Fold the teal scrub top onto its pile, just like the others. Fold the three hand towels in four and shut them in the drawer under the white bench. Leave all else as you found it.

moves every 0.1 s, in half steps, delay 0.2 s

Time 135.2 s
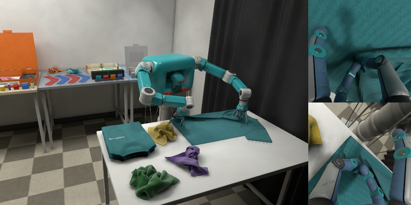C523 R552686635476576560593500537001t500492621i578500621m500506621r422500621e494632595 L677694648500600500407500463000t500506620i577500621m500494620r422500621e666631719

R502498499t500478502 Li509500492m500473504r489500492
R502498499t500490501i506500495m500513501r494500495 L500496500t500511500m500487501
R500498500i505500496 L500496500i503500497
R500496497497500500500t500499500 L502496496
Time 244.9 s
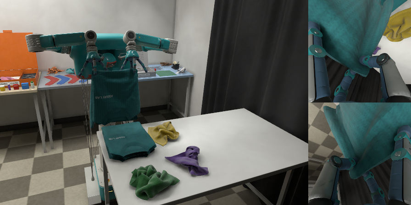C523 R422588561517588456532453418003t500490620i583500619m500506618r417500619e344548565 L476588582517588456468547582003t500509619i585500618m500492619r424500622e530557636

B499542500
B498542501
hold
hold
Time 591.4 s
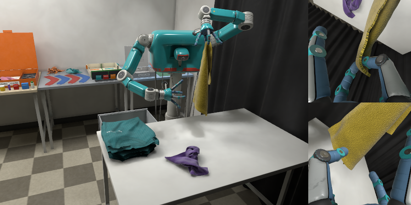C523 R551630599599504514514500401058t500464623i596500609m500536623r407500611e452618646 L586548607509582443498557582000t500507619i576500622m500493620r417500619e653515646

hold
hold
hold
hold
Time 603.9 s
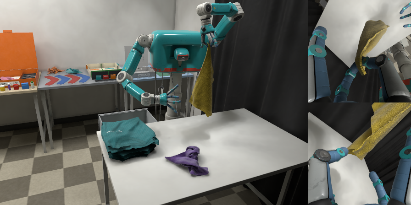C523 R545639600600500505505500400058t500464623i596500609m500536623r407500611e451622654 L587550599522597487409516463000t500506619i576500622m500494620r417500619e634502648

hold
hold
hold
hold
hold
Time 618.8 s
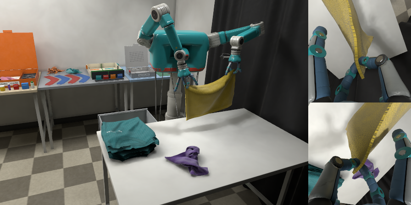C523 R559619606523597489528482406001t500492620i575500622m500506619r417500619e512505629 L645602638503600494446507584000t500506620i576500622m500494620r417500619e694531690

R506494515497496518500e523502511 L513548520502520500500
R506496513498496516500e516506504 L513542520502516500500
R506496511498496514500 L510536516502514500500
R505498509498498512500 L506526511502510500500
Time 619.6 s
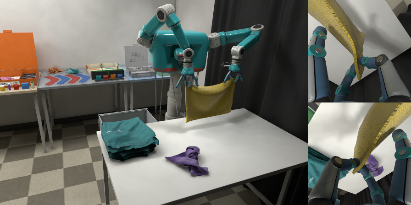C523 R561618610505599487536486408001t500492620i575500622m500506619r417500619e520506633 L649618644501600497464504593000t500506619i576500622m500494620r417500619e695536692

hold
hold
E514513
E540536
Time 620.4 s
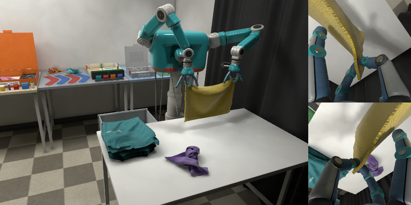C523 R561618610505599487536486408001t500492620i575500622m500506619r417500619e520506633 L649618644501600497464504593000t500506619i576500622m500494620r417500619e695536692

hold
R499498502
hold
hold
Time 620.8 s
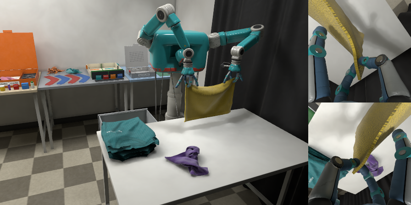C523 R561618610505599487536486408001t500492620i575500622m500506619r417500619e520506633 L649618644501600497464504593000t500506619i576500622m500494620r417500619e695536692

hold
hold
hold
hold
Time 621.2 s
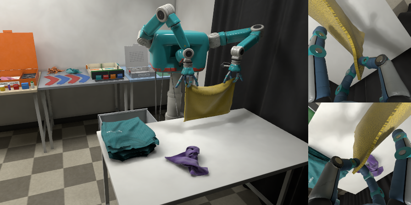C523 R561618610505599487536486408001t500492620i575500622m500506619r417500619e520506633 L649618644501600497464504593000t500506619i576500622m500494620r417500619e695536692

Re478512478
R501498503e457522459
Re449530452
R499498502e449538452
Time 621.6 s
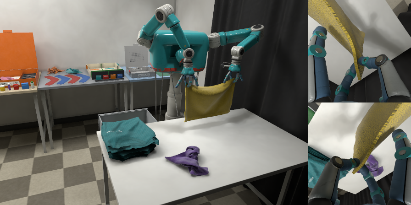C523 R561618611505599487536486408001t500492620i575500622m500506619r417500619e515508629 L649618644501600497464504593000t500506619i576500622m500494620r417500619e695536692

Re448546451
Re447554453
Re447560455
R501498503e451572457
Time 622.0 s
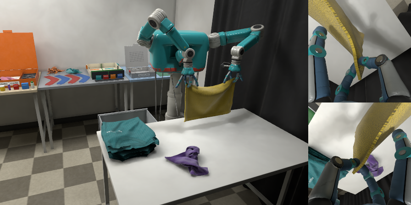C523 R561618610505599486535485408001t500492620i575500622m500506619r417500619e504517618 L649618644501600497464504593000t500506619i576500622m500494620r417500619e695536692

Re455578462
Re458580469
Re464586474
R501496503e470590480
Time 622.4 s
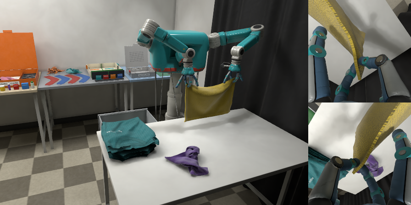C523 R561618610505599486535485408001t500492620i575500622m500506619r417500619e494533610 L649618644501600497464504593000t500506619i576500622m500494620r417500619e695536692

R501496503501498498500e473590487
Re477592491
R501498503500500500500e488568497 Le500496500
Re500528500
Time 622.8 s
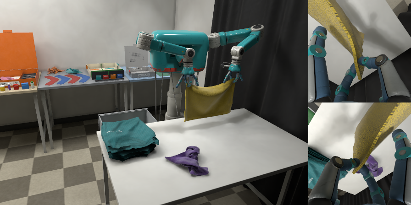C523 R561618610505599487536486408001t500492620i575500622m500506619r417500619e488553607 L649618644501600497464504593000t500506619i576500622m500494620r417500619e695536693

hold
hold
R499498502
hold
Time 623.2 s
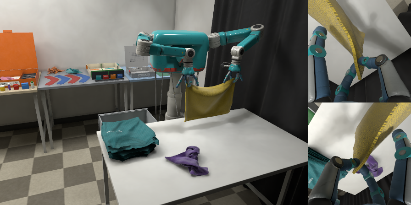C523 R561618610505599487535486408001t500492620i575500622m500506619r417500619e488556607 L649618644501600497464504593000t500506619i576500622m500494620r417500619e695536692

hold
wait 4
R498502503 L500502504
R496508507502500501500 L500508507
R492516509503500502500 L498516511
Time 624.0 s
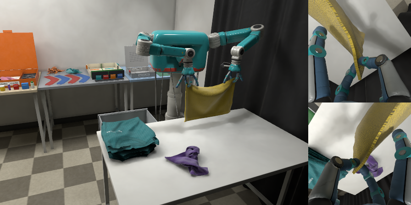C523 R561618610505599487535486408001t500492620i575500622m500506619r417500619e488556607 L649618644501600497464504593000t500506619i576500622m500494620r417500619e695536692

R491522511506500501500 L496522514
R492528509506500501500 L498530515497500501500
R491534507508500502500 L500534512
R495536504 L502536508498500499500
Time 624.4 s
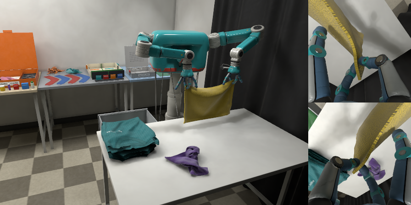C523 R559623612504599491535490407001t500492620i575500622m500506619r417500619e487560607 L648623646501600496464504593000t500506619i576500622m500494620r417500619e696538692

R499538502503500502500 L501536503497500498500
R501536494497500501500 L501536494494500499500
R505532487494500499500 L506534485492500498500
R507528481493500496500 L508530482493500496500
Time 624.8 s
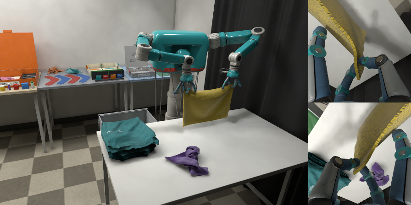C523 R559632612502600493536492407001t500492620i575500622m500506619r417500619e487565608 L649632646502600493464507593000t500506619i576500622m500494620r417500619e696542689

R509526477493500496500 L509528477493500496500
R509528477492500498500 L507526476492500498500
R510528476492498498500 L509528477492500498500e496512479
R510526476493498496500 L510528478492500498500
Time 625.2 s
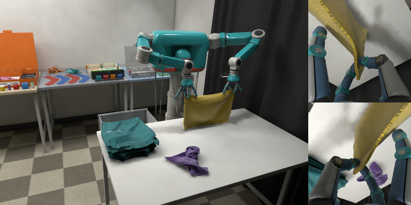C523 R561639607504599488535487407001t500492620i575500622m500506619r417500619e489569608 L651638641505599488464513592000t500506619i576500622m500494620r417500619e696546685

R509526477493500496500 L510526476492500498500
R509528477494500499500 L509526477492500498500
R510526476492500498500 L510526476492500498500t500484489
R510526476492500498500 L510526476492500498500
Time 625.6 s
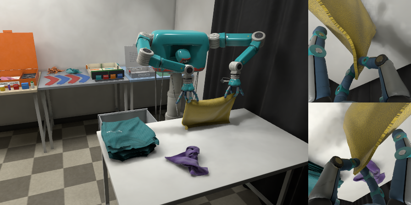C523 R563645601506598483536482408001t500492620i575500622m500506619r417500619e490572609 L653645636506598483464518592000t500506619i576500622m500494620r417500619e695549681

R510526476492500498500 L510524476493500496500
R510526476493500496500 L508524475493500496500
R510524476495500497500 L510526476494500499500
R511524477495500497500 L510526476494500499500
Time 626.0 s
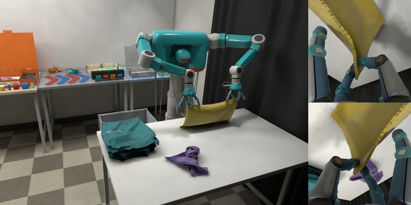C523 R565651595508597478535476409001t500492620i575500622m500506619r417500619e492576610 L655651630509597478465524591000t500506620i576500622m500494620r417500619e694554678

R511526477494500499500 L510526476495500497500
R510526476494500499500 L509526477495500497500
R510524476495500497500 L509524477494500499500
R509522477495500497500 L509522477
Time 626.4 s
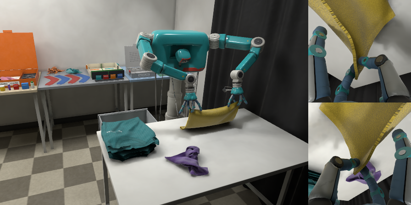C523 R567657590510596474535472410001t500492620i575500622m500506620r417500619e496580612 L657657624510596474465528590000t500506620i576500622m500494620r417500619e692558675

R507518481 L508520479497500498500
R504512486497500498500e512504503 L506514485497500498500
R502508492 L502508492
R504502498 L501502498
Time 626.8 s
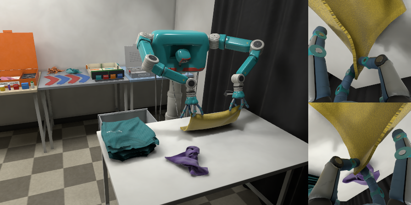C523 R569662585511595472534470411001t500492620i575500622m500506620r417500619e498582613 L659662620511595472465530589000t500506620i576500622m500494620r417500619e691562673

hold
hold
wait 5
R498492503 L501492503
R496486507501500503500 L499486506
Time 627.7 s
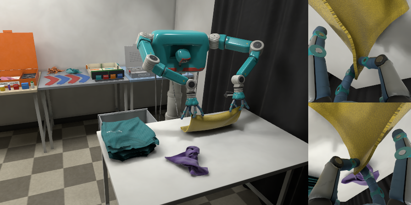C523 R569663585511595471534469411001t500492620i575500622m500506620r417500619e499583614 L659663619511595471465531589000t500506620i576500622m500494620r417500619e691563672

R495480509 L497480510502500501500
R495474513503500502500 L495474513503500502500e502478501
R493468517504500500500 L494468518504500500500
R492466518504500500500 L493464519504500500500
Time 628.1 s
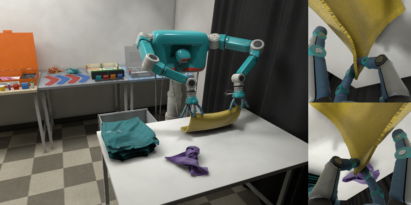C523 R569659586510596472534470411001t500492620i575500622m500506620r417500619e498580613 L659659621510596473465529589000t500506620i576500622m500494620r417500619e692560673

R492464518503500502500 L495464520506502501500
R493464519505500503500 L495464520505502503500
R493464519505500503500 L493464519503500502500
R493464519505500503500 L493464519503500502500
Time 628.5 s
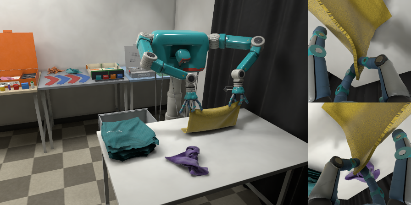C523 R567652590509597476535474410001t500492620i575500622m500506620r417500619e495577611 L658652625509597476466526590000t500506620i576500622m500494620r417500619e693554676

R491464520504500500500 L493464519506500501500
R491466520504500500500 L493464519506500501500
R492466521505500503500e494476494 L492466521506500501500
R492464521505500503500 L492466521505500503500
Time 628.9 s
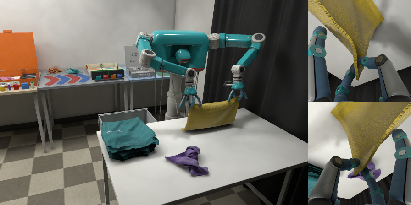C523 R565645594508597479535477409001t500492620i575500622m500506620r417500619e492573610 L656645629508598480465522591000t500506620i576500622m500494620r417500619e694550679

R492464521505500503500 L494466522505500503500
R492466521506500501500 L493464519506500501500
R492464521506500501500 L493464519506500501500
R493466519505500503500 L493464519506500501500
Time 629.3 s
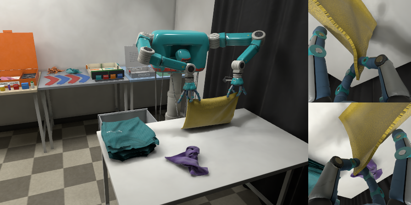C523 R563637599507598483535482408001t500492620i575500622m500506619r417500619e490568608 L654637633506599484465517592000t500506620i576500622m500494620r417500619e695545683

R492466521507500504500 L492466521505500503500
R492466521508500502500 L492466521505500503500
R490466522506500501500 L491466523506500501500
R490466524505500503500 L490466524506500501500
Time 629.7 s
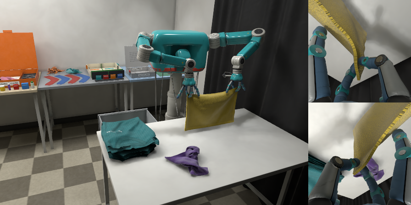C523 R562631602505599488535487407001t500492620i575500622m500506619r417500619e489565608 L653631637504599488464513593000t500506620i576500622m500494620r417500619e696542687

R490468524507500504500 L490468524506500501500
R492470525507500504500 L492470525508500502500
R489472526508500502500 L491472527510500503500
R490474529510500503500 L490474529511500504500
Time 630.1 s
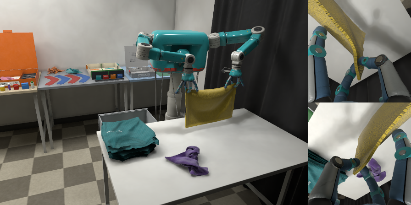C523 R560625608502600492536492407001t500492620i575500622m500506619r417500619e488561607 L651625642503600493464508593000t500506620i576500622m500494620r417500619e696539691

R487476530511500504500e498484499 L489476531511500504500
R489478531513500505500 L490478529511500504500
R490480529511500504500 L490480529510500503500
R490484524510500503500 L492484525510500503500
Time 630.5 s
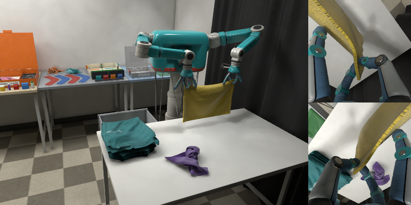C523 R558620615499600502536502407001t500492620i575500622m500506619r417500619e487559607 L648620649499600502464498593000t500506620i576500622m500494620r417500619e696536694

R492488518 L493488519508500502500
R495492513503500502500 L494492515505500503500
R498494508
R500496504502500501500 L500496504
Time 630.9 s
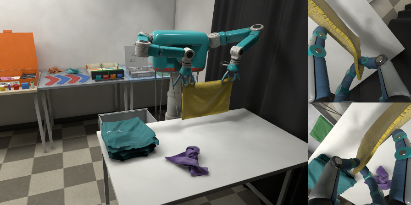C523 R556618618498600505536506407001t500492620i575500622m500506619r417500619e486558607 L647618653497600506464493593000t500506620i576500622m500494620r417500619e696535695

hold
hold
hold
hold
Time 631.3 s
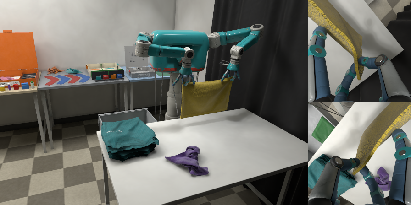C523 R556618618498600506536507407001t500492620i575500622m500506619r417500619e486558607 L647618653497600507464493593000t500506620i576500622m500494620r417500619e696535696

hold
hold
hold
hold
